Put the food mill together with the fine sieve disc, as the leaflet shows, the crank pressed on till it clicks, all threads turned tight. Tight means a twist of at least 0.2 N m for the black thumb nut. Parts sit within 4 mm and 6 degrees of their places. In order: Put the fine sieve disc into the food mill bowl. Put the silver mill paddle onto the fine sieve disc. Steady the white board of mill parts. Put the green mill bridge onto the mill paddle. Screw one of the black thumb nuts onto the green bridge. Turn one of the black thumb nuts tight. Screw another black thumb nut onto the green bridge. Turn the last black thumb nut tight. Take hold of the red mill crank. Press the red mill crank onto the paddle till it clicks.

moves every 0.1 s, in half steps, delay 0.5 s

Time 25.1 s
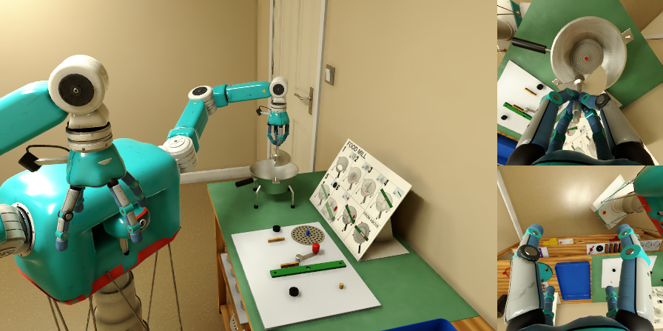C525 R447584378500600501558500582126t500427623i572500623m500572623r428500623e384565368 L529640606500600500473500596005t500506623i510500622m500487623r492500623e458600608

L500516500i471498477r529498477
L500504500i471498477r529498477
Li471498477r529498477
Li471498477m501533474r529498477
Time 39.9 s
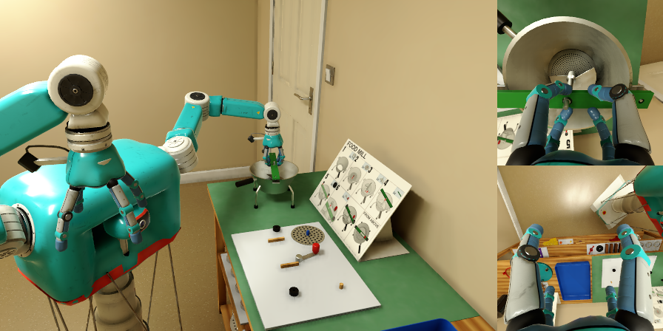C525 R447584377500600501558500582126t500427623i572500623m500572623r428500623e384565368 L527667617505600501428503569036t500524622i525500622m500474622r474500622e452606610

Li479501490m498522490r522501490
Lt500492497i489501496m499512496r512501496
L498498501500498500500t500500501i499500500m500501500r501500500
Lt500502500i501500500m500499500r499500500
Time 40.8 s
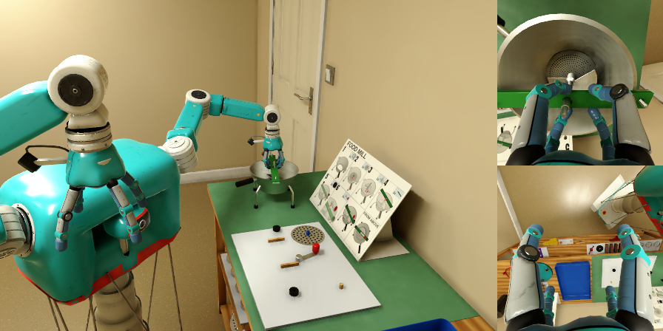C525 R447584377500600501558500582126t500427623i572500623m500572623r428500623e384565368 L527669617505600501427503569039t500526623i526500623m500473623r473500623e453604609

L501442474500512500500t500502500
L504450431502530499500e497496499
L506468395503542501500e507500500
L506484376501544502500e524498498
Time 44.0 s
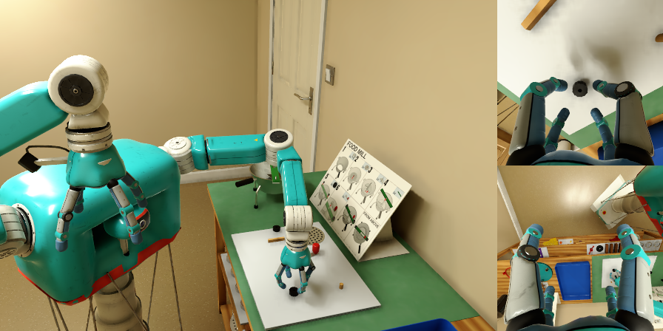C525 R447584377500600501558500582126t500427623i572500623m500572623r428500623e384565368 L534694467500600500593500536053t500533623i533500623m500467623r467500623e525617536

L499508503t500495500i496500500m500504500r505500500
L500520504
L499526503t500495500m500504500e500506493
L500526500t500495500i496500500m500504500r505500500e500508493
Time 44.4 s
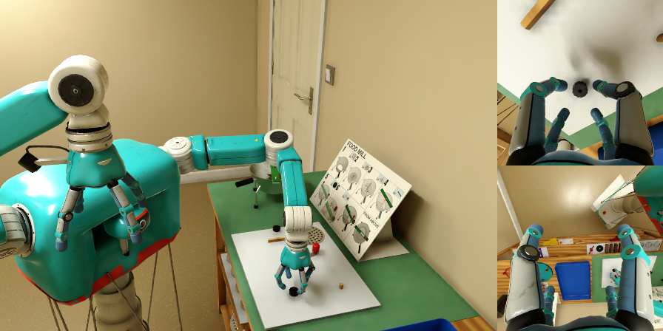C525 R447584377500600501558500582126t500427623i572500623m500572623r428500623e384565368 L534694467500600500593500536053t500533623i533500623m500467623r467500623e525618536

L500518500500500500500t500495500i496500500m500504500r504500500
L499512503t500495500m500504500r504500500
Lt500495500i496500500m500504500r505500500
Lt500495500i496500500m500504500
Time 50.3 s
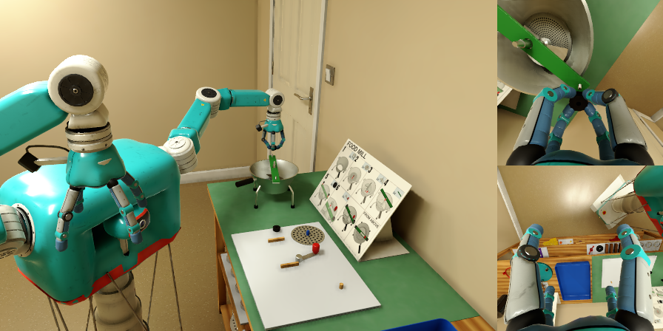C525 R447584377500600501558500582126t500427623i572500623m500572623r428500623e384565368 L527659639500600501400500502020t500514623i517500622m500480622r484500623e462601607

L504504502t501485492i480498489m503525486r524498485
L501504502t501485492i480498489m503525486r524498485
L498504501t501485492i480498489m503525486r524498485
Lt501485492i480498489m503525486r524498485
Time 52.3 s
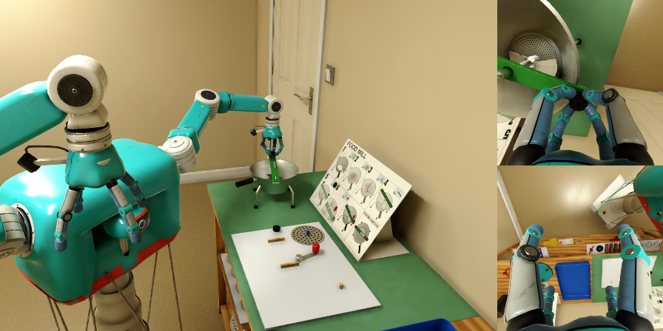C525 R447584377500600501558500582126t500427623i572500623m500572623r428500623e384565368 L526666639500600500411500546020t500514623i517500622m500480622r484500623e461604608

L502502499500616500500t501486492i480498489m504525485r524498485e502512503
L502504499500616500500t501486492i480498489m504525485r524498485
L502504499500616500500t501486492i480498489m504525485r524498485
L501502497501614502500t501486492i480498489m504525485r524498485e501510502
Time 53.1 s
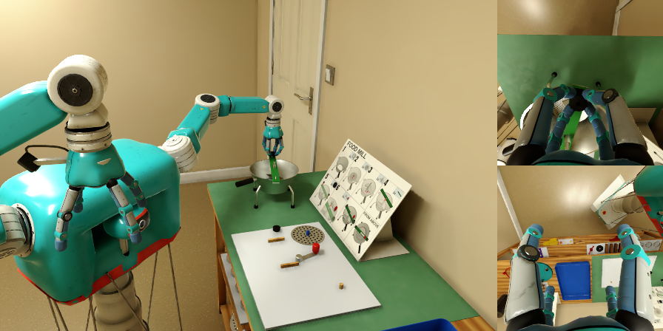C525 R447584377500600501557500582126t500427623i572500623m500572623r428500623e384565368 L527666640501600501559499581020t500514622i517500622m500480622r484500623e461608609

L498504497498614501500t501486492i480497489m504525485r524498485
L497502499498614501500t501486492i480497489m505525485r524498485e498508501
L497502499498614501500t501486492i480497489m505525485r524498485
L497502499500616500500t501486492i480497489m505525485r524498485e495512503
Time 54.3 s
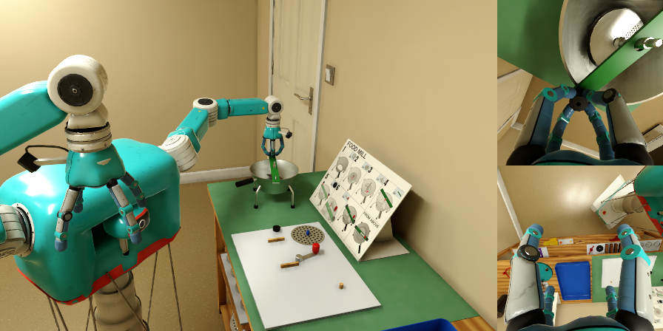C525 R447584377500600501558500582126t500427623i572500623m500572623r428500623e384565368 L527666638500600501491501400020t500514622i517500622m500480622r484500623e460611610

Lt501486493i481497490m505525485r524497486
Lt501487493i480497490m505525485r523497486
Lt501490495i485498493m502520490r518498490
L500502500t500496498i495499498m501507497r507499497
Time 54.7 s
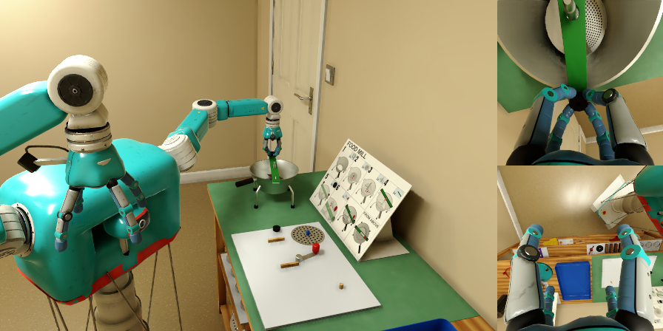C525 R447584377500600501558500582126t500427623i572500623m500572623r428500623e384565368 L526666639500600501423501436020t500514622i517500622m500480622r484500622e459613610

L501502502500496500500t500501500i501500500m500499500r499500500
L502500503500478500500t500502500i502500500m500498500r498500500
L504500502500454500500t500503500i503500500m500497500r497500500
L504498502500426500500t500503500i504500500m500496500r496500500
L501498502500402500500t500507500i505500500m500496500r493500500e504500500
L500498500500392500500t500508499m500499500r495500500
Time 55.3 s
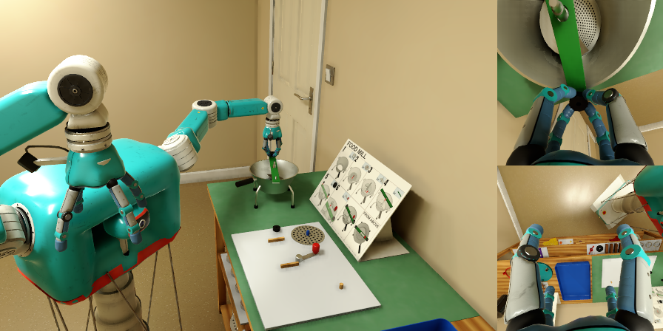C525 R447584377500600501558500582126t500427623i572500623m500572623r428500623e384565368 L526666639500600501420501440021t500514622i517500622m500480622r484500623e459613610

L498498501500390500500t500506499
L498498501500390500500t500502500e500500500
L500498500500390500500m500500501
L498498501500390500500t500499501
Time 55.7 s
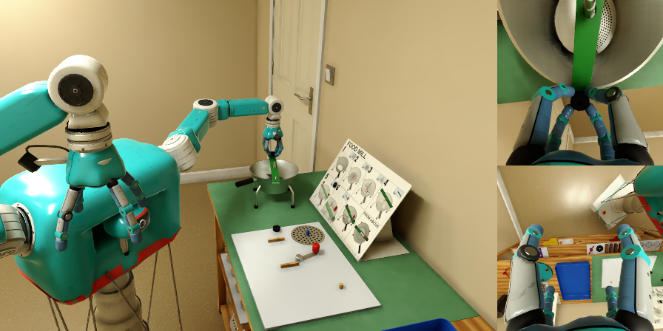C525 R447584377500600501558500582126t500427623i572500623m500572623r428500623e384565368 L527666639500600501445501417028t500519623i521500623m500477622r480500623e460612610

L498498501500390500500e499496498
L500496500502390499500
L500496500502390499500
L500498500500392500500e499494498
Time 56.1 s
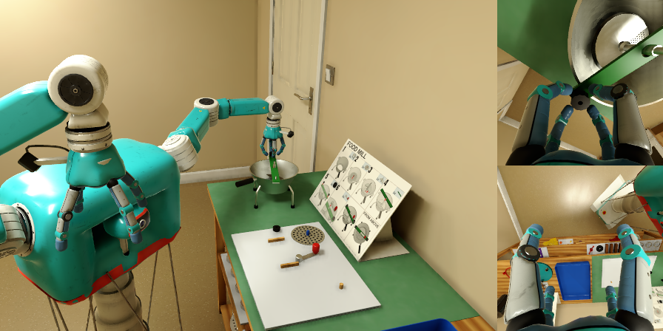C525 R447584377500600501557500582126t500427623i572500623m500572623r428500623e384565368 L527666639500600501524501403036t500526622i524500623m500476622r476500623e461612610

L498498501500390500500
L498498501500390500500e500498500
L499498498500390500500
L500498500500390500500e499496498
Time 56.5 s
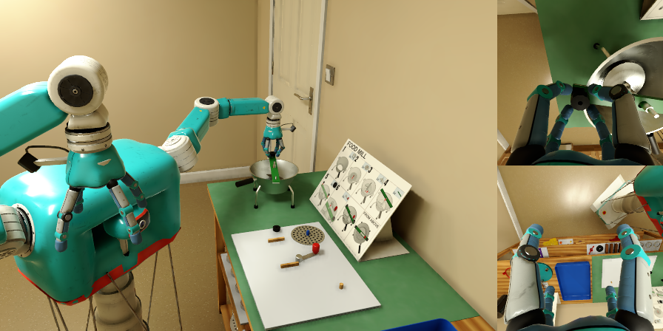C525 R447584377500600501558500582126t500427623i572500623m500572623r428500623e384565368 L527666639499600501588501453036t500525623i524500623m500476623r475500623e461610610

L500498500500392500500
L498498501500392500500
L498498501502390499500e497494499
L498498501502390499500
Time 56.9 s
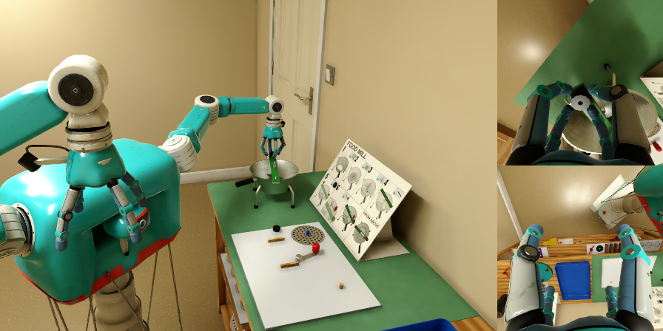C525 R447584377500600501557500582126t500427623i572500623m500572623r428500623e384565368 L527666639499600501594500534036t500525623i524500623m500476623r475500623e461609609

L500498500499390498500e500496500
L500498500500390500500
L498498501500390500500
L500496500500390500500e501494497
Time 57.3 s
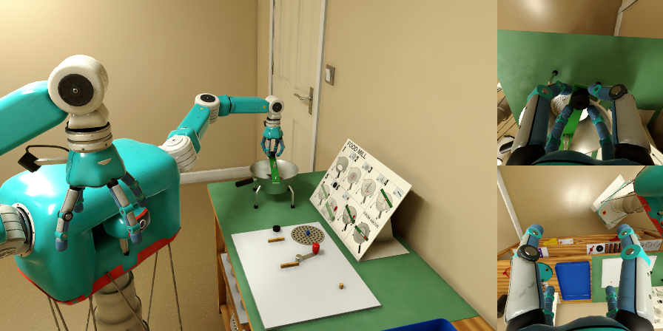C525 R447584377500600501558500582126t500427623i572500623m500572623r428500623e384565368 L527666639500600500538500593036t500525623i524500623m500476623r475500623e461607609

L500496500500394500500
L500498500500410500500
L498498501500430500500
L498498501500460500500e498502501
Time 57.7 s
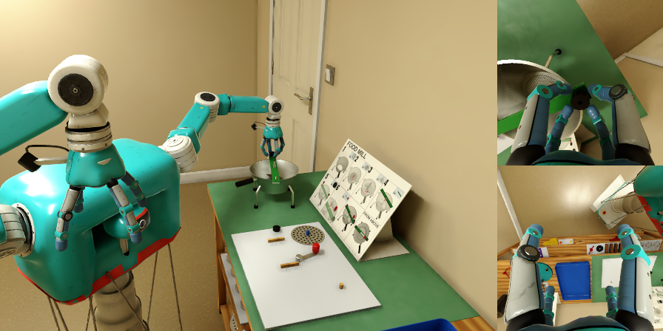C525 R447584377500600501557500582126t500427623i572500623m500572623r428500623e384565368 L527666639500600501456499590036t500525623i524500623m500476623r475500623e461606609

hold
hold
hold
L499498498500484500500t500496500i497500501m500505500r504500500
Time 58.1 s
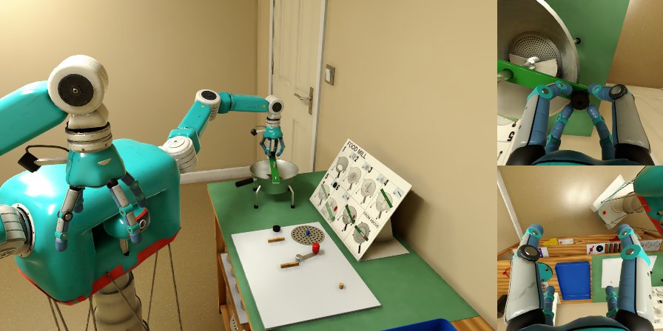C525 R447584377500600501558500582126t500427623i572500623m500572623r428500623e384565368 L527666639500600501406500534036t500525623i524500623m500476623r475500623e462603608

L499498498500470500500t500495500i496500500m500506500
L500498500500478500500t500495500i496500500m500506500r504500500
Lt500495500i495500500m500506500r505500500
Lt500495500i495500500m500506500
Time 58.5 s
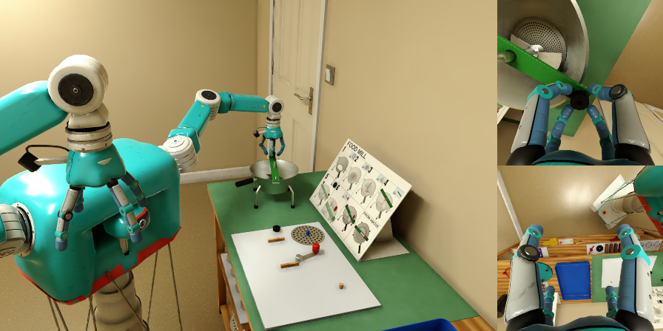C525 R447584377500600501558500582126t500427623i572500623m500572623r428500623e384565368 L527666639500600501401500517036t500525623i524500623m500476623r475500623e461604608

L498498501500502500500t500495500i495500500m500504499r505500500
Lt500500499i495500500m500501499r501500500
L498500501500510500500t500497499i498500499m500505498r502500499
L498500501500548500500t500491496i489500495m500514494r511500495
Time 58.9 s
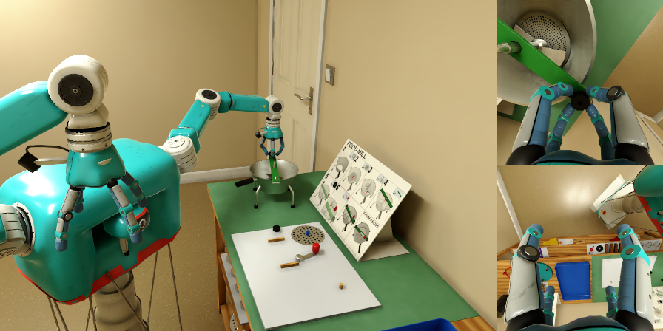C525 R447584377500600501558500582126t500427623i572500623m500572623r428500623e384565368 L527666639500600501400500502026t500520623i522500623m500480624r479500623e462603608

L498498501500590500500t500485492i481500489m500523488r520500489e495512503
L498498501500610500500t500482490i476500486m500527484r524500486
L500498500500612500500i477500486
L500498500500614500500e500514504
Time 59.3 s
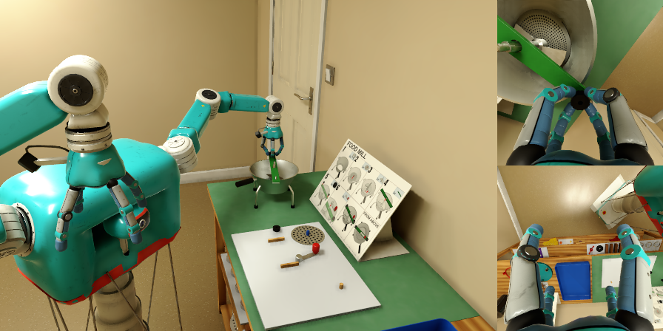C525 R447584377500600501558500582126t500427623i572500623m500572623r428500623e384565368 L527666639500600501400500503022t500518624i518500624m500482624r481500624e462603608

L500498500500614500500
L500498500500614500500
L500498500500614500500e499512503
L500498500498612501500
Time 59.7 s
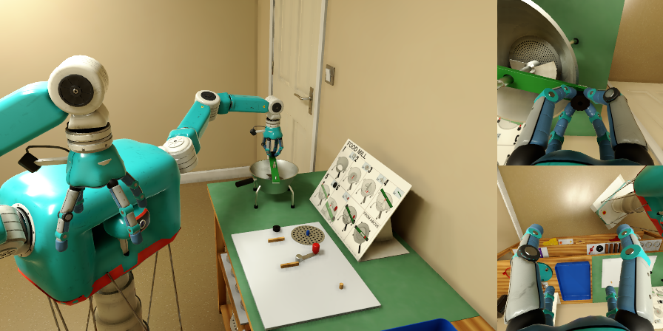C525 R447584377500600501558500582126t500427623i572500623m500572623r428500623e384565368 L527666639500600501417500556019t500516623i516500623m500483624r483500623e461604609

L500498500500612500500
L500498500500614500500e498508501
L500498500500614500500
L500498500500614500500
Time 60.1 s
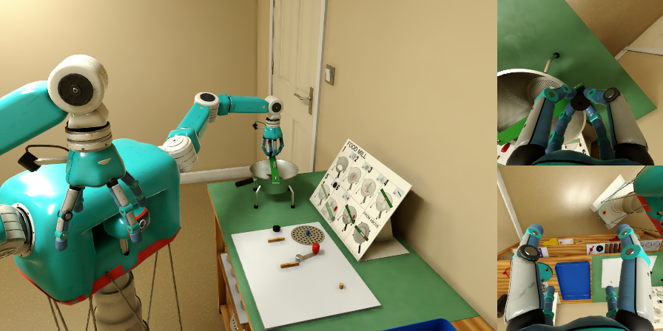C525 R447584377500600501557500582126t500427623i572500623m500572623r428500623e384565368 L527666639500600501489499599019t500516623i516500623m500484624r483500622e461606609

L499498498500614500500e499512503
L500498500500612500500
L500498500500612500500
L499498498500614500500e501506502
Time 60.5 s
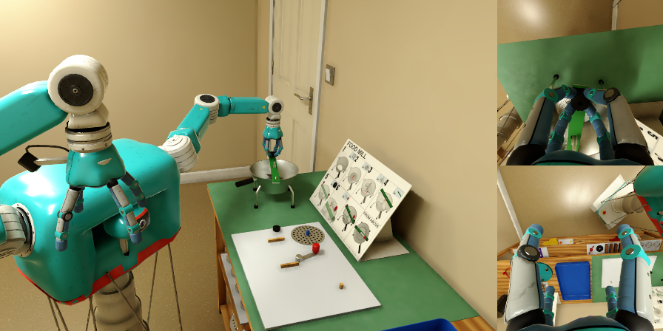C525 R447584377500600501558500582126t500427623i572500623m500572623r428500623e384565368 L527666639500600500568500573019t500516623i516500623m500484623r483500622e461608609

L499498498500614500500
L500498500498614501500
L500498500500612500500e501508502
L500498500500612500500
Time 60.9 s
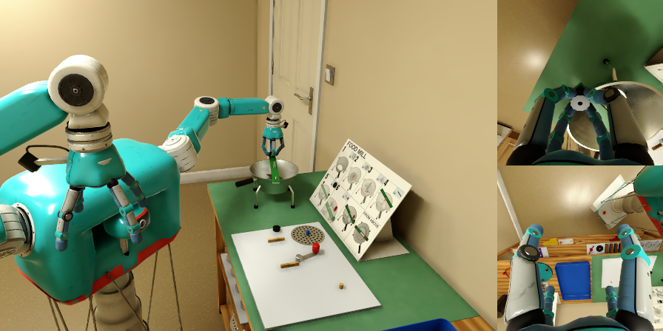C525 R447584377500600501558500582126t500427623i572500623m500572623r428500623e384565368 L527666639500600501600500496019t500516623i516500623m500484624r483500622e461610610

L500498500500614500500e498508501
L500498500500614500500
L500498500500614500500e498506501
L500498500498614501500
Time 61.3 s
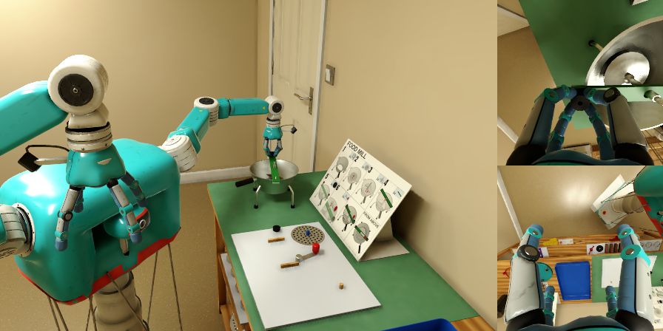C525 R447584377500600501558500582126t500427623i572500623m500572623r428500623e384565368 L527666639499600501562501421019t500516623i516500623m500484624r483500622e461610610

L500498500498604501500e503506501
L500498500500566500500
hold
hold
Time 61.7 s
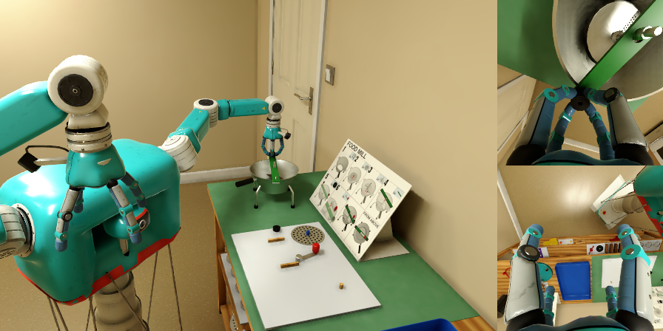C525 R447584377500600501558500582126t500427623i572500623m500572623r428500623e384565368 L527666639500600501481501402019t500516623i516500623m500484624r483500622e460612610

L500498500500500500500
Lt500487493i482500490m500520489r517500491
Lt500495498i494500497m500507497r506500497
L500498500500496500500t500501500i501500500m500499500r499500500
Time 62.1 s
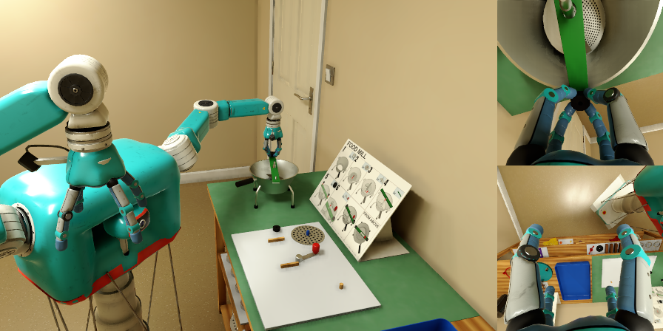C525 R447584377500600501557500582126t500427623i572500623m500572623r428500623e384565368 L527666639500600501422501438019t500516623i516500623m500484623r483500622e460613610

L501498502500478500500t500502500i502500500m500498500r498500500
L499498503500454500500t500503500i503500500m500497500r497500500
L498498501500424500500t500504500i504500500m500496500r497500500e500500500
L498498501500402500500t500506500i507500500m500493500r495500500
L498498501500394500500i505500500m500495499
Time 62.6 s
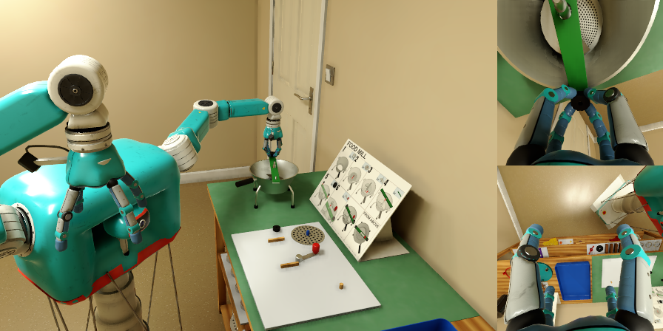C525 R447584377500600501558500582126t500427623i572500623m500572623r428500623e384565368 L527666639500600501421501439020t500517623i517500623m500483624r482500623e460613610

L500498500500392500500e499496498
L500498500500390500500
L498498501500390500500e500500500
L498498501500392500500
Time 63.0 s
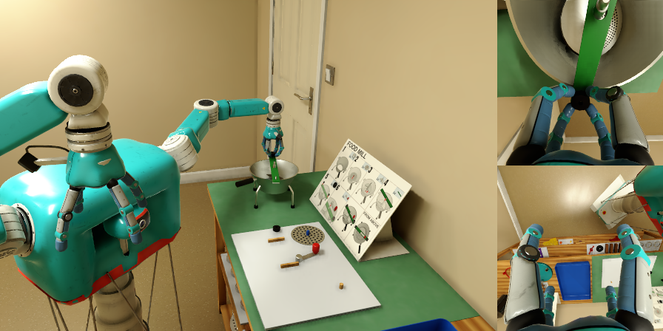C525 R447584377500600501558500582126t500427623i572500623m500572623r428500623e384565368 L527666639500600501454501411028t500521623i520500623m500479624r479500623e460613610

L500498500502392499500e497496499
L500496500502390499500
L497496499500390500500e500496500
L498498501500390500500
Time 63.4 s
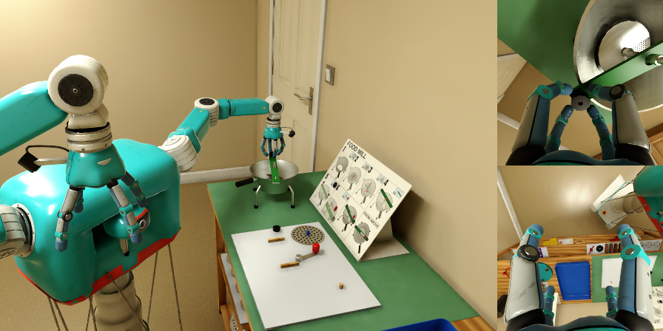C525 R447584377500600501558500582126t500427623i572500623m500572623r428500623e384565368 L527666639499600501535501406036t500525623i524500623m500475623r476500623e461611610

L500498500500392500500e500500500
L500498500500392500500
L498498501500390500500
L498498501500390500500e499494498
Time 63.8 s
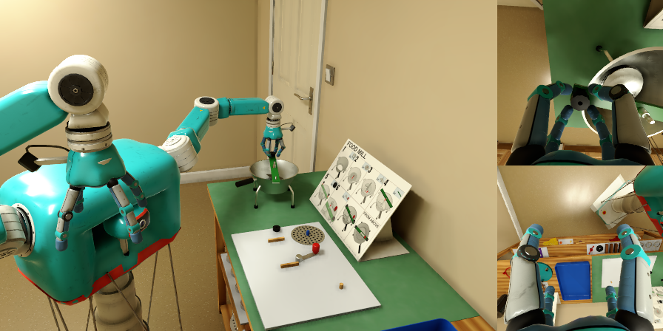C525 R447584377500600501557500582126t500427623i572500623m500572623r428500623e384565368 L527666639500600501593501463036t500525623i524500623m500475623r476500623e461610610

L500498500500392500500
L500498500502392499500
L500498500502390499500e497494499
L497498499500390500500
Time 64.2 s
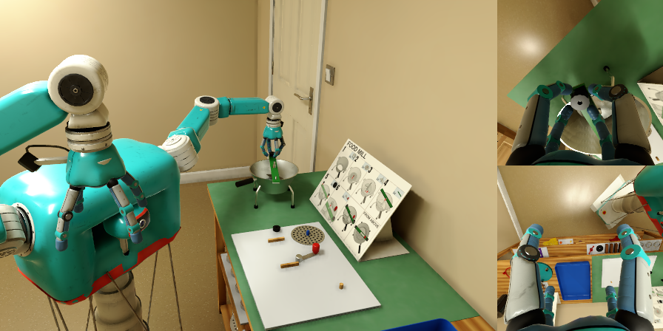C525 R447584377500600501558500582126t500427623i572500623m500572623r428500623e384565368 L527666639500600500590500544036t500525623i524500623m500475623r476500623e461610610

L498498501500390500500
L500496500500392500500e502494499
L500496500499392498500
L498498501500390500500
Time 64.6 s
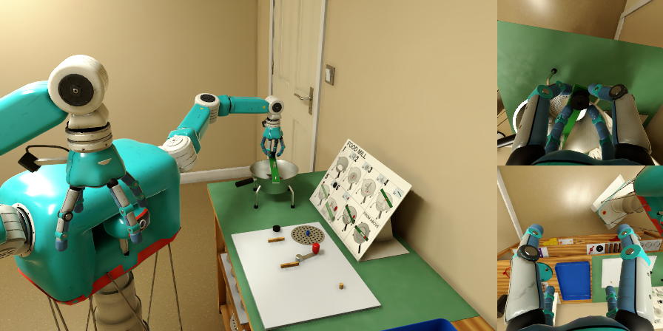C525 R447584377500600501558500582126t500427623i572500623m500572623r428500623e384565368 L527666639500600501529499596036t500525623i524500623m500475623r476500623e461607609

L498498501500392500500e501492497
L500498500500410500500
L500498500500430500500
L500498500500460500500
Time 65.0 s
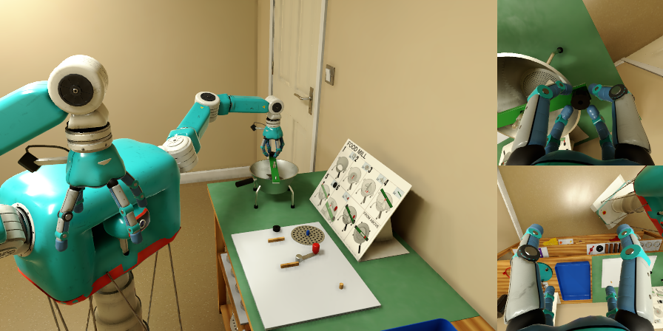C525 R447584377500600501558500582126t500427623i572500623m500572623r428500623e384565368 L527666639500600501448500586036t500525623i524500623m500475623r476500623e461606609

hold
hold
L498498501500484500500t500495499i496500500m500503500r503500500
L500498500500470500500t500494499m500504500r504500500e498504501
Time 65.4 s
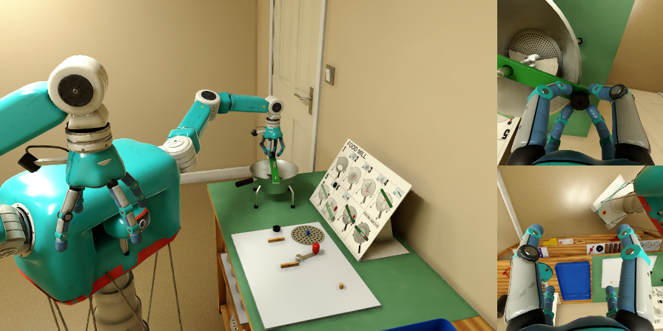C525 R447584377500600501558500582126t500427623i572500623m500572623r428500623e384565368 L527666639500600501404500529036t500525623i524500623m500475623r476500623e461604608

L499498498500478500500t500495500i495500500m500504500r504500500
L498498501t500496500i495500500m500504500r504500500
L498498501500500500500t500496500i495500500m500504500r504500500
Lt500495500i495500500m500504500r504500500
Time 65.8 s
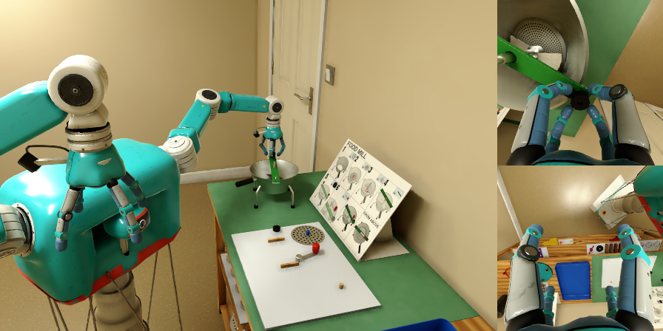C525 R447584377500600501558500582126t500427623i572500623m500572623r428500623e384565368 L527666639500600501401500516036t500525623i524500623m500475623r476500623e462603608

L500498500500502500500t500497500i495500500m500505500r505500500
L500498500500510500500t500499499i498500499m500501499r502500499
L500500500500548500500t500493496i489500494m500510495r511500495
L500500500500590500500t500486493i481500489m500519490r519500490
